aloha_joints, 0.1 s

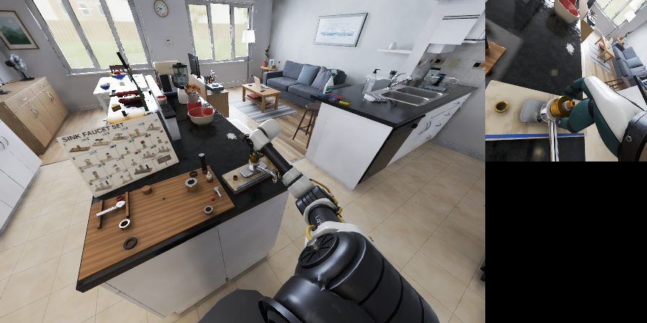R joints 24 48 89 32 -80 25, 507 -553 129, 0 0 -100, 88 -47 0, 41, tips 14 17 124, 25 73 126, 6 73 126, -10 41 57, -22 41 51. Torso joints 419. Base. Head -42 38. Camera 59 -66 624, 58 -52 -63, -67 -74 0
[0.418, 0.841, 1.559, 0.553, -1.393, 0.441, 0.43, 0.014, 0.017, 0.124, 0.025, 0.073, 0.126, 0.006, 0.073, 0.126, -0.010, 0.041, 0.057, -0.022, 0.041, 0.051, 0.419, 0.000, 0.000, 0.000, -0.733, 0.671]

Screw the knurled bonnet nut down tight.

[0.532, 0.651, 1.487, 0.123, -1.601, 0.787, 0.28, 0.018, 0.049, 0.116, 0.022, 0.055, 0.121, 0.006, 0.056, 0.120, -0.011, 0.043, 0.056, -0.021, 0.041, 0.051, 0.419, 0.000, 0.000, 0.000, -0.733, 0.671]
